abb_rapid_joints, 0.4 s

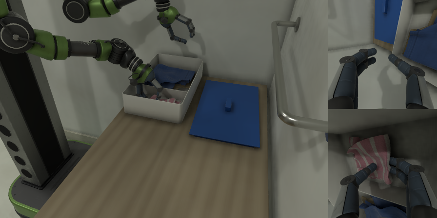R joints -57 12 61 -66 -54 -94, 462 125 30, 35 -7 -93, -94 -4 -35, 24, tips 0 -21 145, 12 20 147, -12 20 146. L joints 22 -2 113 3 -104 -19, 533 358 221, 74 2 -67, -67 -2 -74, 27, tips 0 22 145, 12 -21 146, -12 -22 146. Torso joints 690. Base. Camera 785 -626 574, -28 76 -58, 94 34 -1
T_ROB_R: MoveAbsJ [-56.6,11.6,61.1,-66.1,-54.4,-93.8], vmax, fine, tool0;
T_ROB_R: g_MoveTo 24.0;
T_ROB_R: Set_thumb [0.0,-21.3,145.4];
T_ROB_R: Set_index [11.5,19.9,146.6];
T_ROB_R: Set_middle [-11.5,19.7,146.3];
T_ROB_L: MoveAbsJ [21.9,-1.8,112.9,3.0,-103.7,-19.4], vmax, fine, tool0;
T_ROB_L: g_MoveTo 26.7;
T_ROB_L: Set_thumb [0.0,22.5,145.4];
T_ROB_L: Set_index [11.5,-20.9,146.5];
T_ROB_L: Set_middle [-11.5,-21.7,146.5];
Set_torso [689.8];
Set_base [0.0,0.0,0.0];

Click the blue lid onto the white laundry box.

T_ROB_R: MoveAbsJ [-56.9,11.1,62.2,-65.7,-54.9,-94.4], vmax, fine, tool0;
T_ROB_R: g_MoveTo 26.6;
T_ROB_R: Set_thumb [0.0,-22.3,145.4];
T_ROB_R: Set_index [11.5,20.8,146.8];
T_ROB_R: Set_middle [-11.5,21.1,146.5];
T_ROB_L: g_MoveTo 26.4;
T_ROB_L: Set_thumb [0.0,22.2,145.3];
T_ROB_L: Set_index [11.5,-20.7,147.0];
T_ROB_L: Set_middle [-11.5,-21.4,146.4];
Set_base [0.0,-0.1,0.0];
